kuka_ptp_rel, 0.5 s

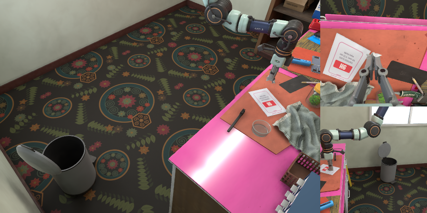R joints -16 23 72 0 -95 11, 456 135 830, 0 0 -100, -10 99 0, 2. Torso joints 346. Base. Camera 697 -830 1546, -48 48 -73, 70 71 0

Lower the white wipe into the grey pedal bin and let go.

PTP_REL {A1 4.14, A2 -7.84, A3 17.03, A4 0.01, A5 -9.21, A6 -4.12}
GRIP(4.8)
